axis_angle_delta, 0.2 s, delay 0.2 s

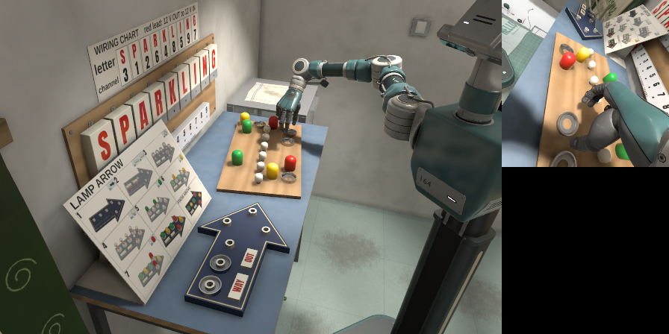R 99 -667 91, 1 0 -100, 84 54 1, 65, tips 15 7 125, 24 87 126, 6 87 125, -10 40 66, -21 39 60. Base. Camera 809 443 758, -37 -75 -55, -90 42 3

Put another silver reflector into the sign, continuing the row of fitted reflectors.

position: 0.1 0.0 -3.3; rotation: -1.00 0.01 0.06 0.3; gripper: 6.5; thumb: 0.0 0.0 0.0; index: 0.0 0.0 0.0; middle: 0.0 0.0 0.0; ring: 0.0 0.0 -0.1; little: 0.0 0.0 0.0
